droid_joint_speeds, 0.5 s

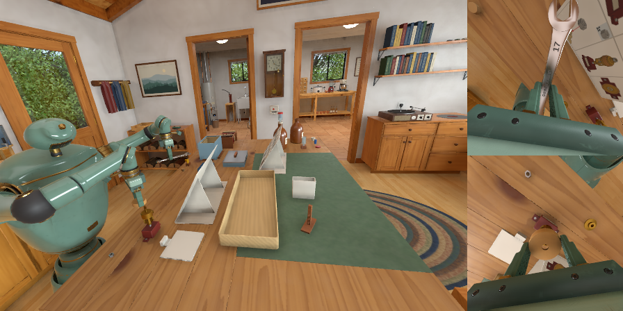R joints 114 14 -84 92 143 -122 -110, 496 -18 185, 0 0 -100, -78 63 0, 56. L joints 132 71 -94 112 158 -137 137, 443 366 230, 0 0 -100, 69 -73 0, 16. Torso joints 210. Base. Camera 1072 -623 630, -22 91 -36, 98 20 -8

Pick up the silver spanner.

[-0.15, -0.07, 0.00, -0.09, -0.19, 0.05, -0.06, 0.53, 0.00, 0.00, 0.00, 0.00, 0.00, 0.00, 0.00, 1.00, 0.000, 0.000, 0.000, 0.000]
